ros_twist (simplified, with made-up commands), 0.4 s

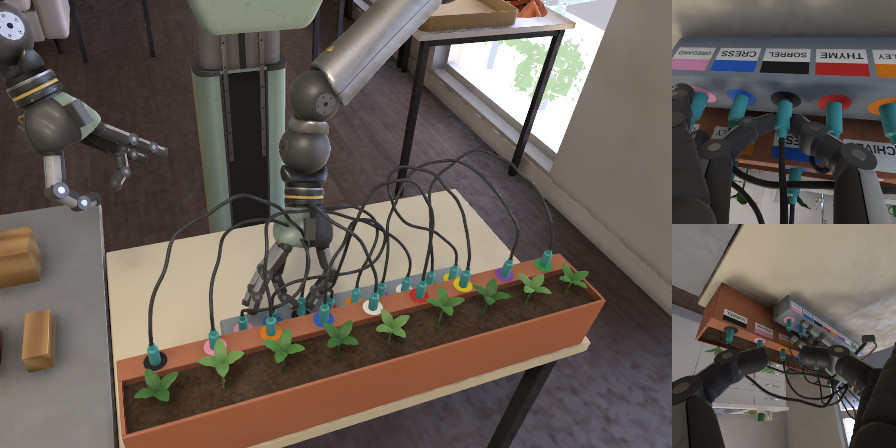R 507 -328 244, 34 34 -88, -71 70 0, 24, tips 0 -22 129, 23 101 131, 0 20 131, -23 102 129. L 639 -85 86, 53 -18 -83, 18 98 -9, 7, tips 0 12 144, 23 -82 144, 0 -12 146, -23 -78 145. Base. Camera 1162 -278 711, -70 32 -64, 36 93 7

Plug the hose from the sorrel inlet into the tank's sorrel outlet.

right_twist: {linear: {x: -0.001, y: 0.000, z: 0.001}, angular: {x: 0.00, y: 0.00, z: 0.00}}
right_gripper: {position: 0.024}
right_thumb: {thumb_x: 0.000, thumb_y: 0.000, thumb_z: 0.000}
right_index: {index_x: 0.000, index_y: 0.000, index_z: 0.000}
right_middle: {middle_x: 0.000, middle_y: 0.000, middle_z: 0.000}
right_ring: {ring_x: 0.000, ring_y: 0.000, ring_z: 0.000}
left_twist: {linear: {x: 0.001, y: 0.000, z: -0.017}, angular: {x: 0.00, y: 0.00, z: 0.00}}
left_gripper: {position: 0.000}
left_thumb: {thumb_x: 0.000, thumb_y: 0.000, thumb_z: 0.000}
left_index: {index_x: 0.000, index_y: 0.000, index_z: 0.000}
left_middle: {middle_x: 0.000, middle_y: 0.000, middle_z: 0.000}
left_ring: {ring_x: 0.000, ring_y: 0.000, ring_z: 0.000}
cmd_vel: {linear: {x: 0.000, y: 0.000}, angular: {z: 0.000}}
